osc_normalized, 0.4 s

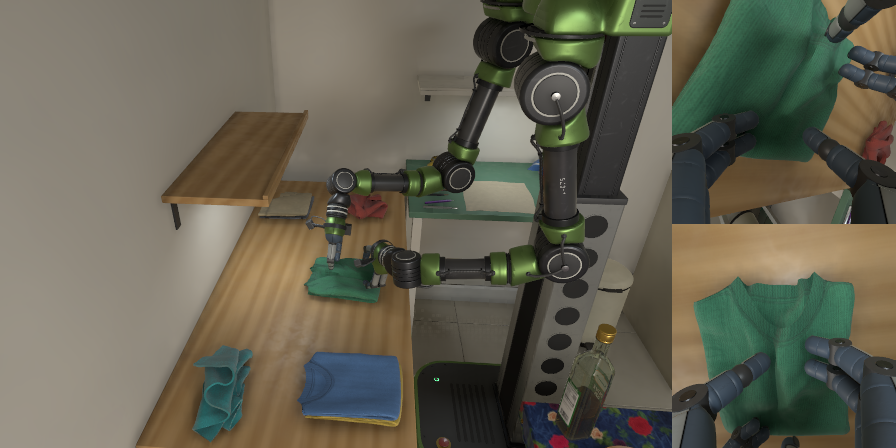R 521 -1 63, 8 1 -100, -4 -100 -1, 30, tips 0 -21 142, 12 27 145, -12 26 145. L 417 28 57, 35 -51 -78, 29 -73 61, 41, tips 0 26 145, 12 -31 146, -12 -33 146. Base. Camera 395 1179 891, 8 -86 -51, -100 -9 -1

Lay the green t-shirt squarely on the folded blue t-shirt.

[-0.060, -0.064, 0.082, 0.045, -0.057, -0.008, 0.46, 0.000, -0.092, 0.044, 0.000, 0.054, 0.027, 0.000, 0.058, 0.028, -0.010, 0.074, 0.090, 0.146, 0.007, -0.064, 0.45, 0.000, 0.000, 0.000, 0.000, 0.022, 0.004, 0.000, 0.047, 0.000, 0.000, 0.000, 0.000]
